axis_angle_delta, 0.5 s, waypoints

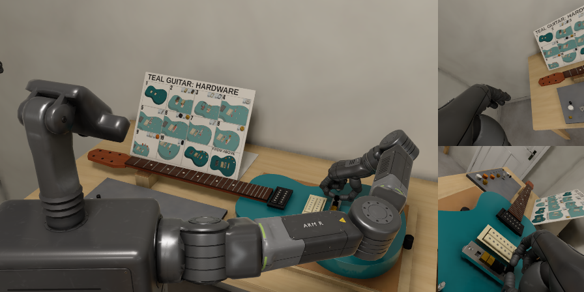R 431 -560 77, 7 11 -99, 36 93 13, 3, tips 17 34 106, 18 58 108, 6 44 63, -10 42 56, -22 42 51. L 389 268 460, 1 -1 -100, -100 0 -1, 96, tips 15 12 123, 21 -106 124, 4 -106 125, -13 -107 122, -28 -104 102. Base. Camera -529 -263 817, 86 2 -51, 1 -100 -2

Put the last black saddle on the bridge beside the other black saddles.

right position: -0.1 0.0 -0.7; rotation: 0.43 -0.70 0.57 0.4; gripper: 0.0; thumb: 0.0 0.5 -0.2; index: 0.1 -0.5 -0.2; middle: 0.0 0.0 0.0; ring: 0.0 0.0 0.0; little: 0.0 0.0 0.0
left position: 0.0 0.0 0.0
base: 0.0 0.0 0.0
